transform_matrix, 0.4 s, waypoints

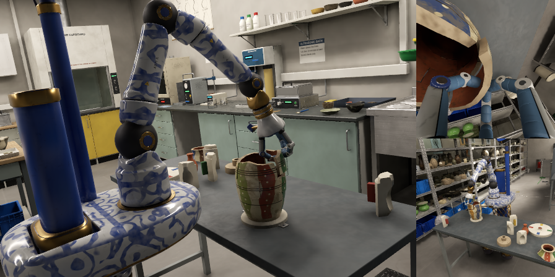R 490 -107 193, 27 -17 -95, 83 -46 32, 6, tips 0 -17 133, 5 6 130, -6 5 131. Base. Camera -279 -873 499, 53 82 -20, 82 -56 -13
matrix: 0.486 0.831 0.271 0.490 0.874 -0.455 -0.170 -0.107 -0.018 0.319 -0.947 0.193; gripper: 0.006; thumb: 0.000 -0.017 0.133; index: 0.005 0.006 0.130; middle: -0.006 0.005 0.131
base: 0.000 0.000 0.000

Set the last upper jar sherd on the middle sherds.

matrix: 0.478 0.834 0.276 0.485 0.878 -0.445 -0.175 -0.104 -0.023 0.326 -0.945 0.187; gripper: 0.000; thumb: 0.000 -0.005 0.124; index: -0.002 -0.001 0.123; middle: -0.004 -0.005 0.127
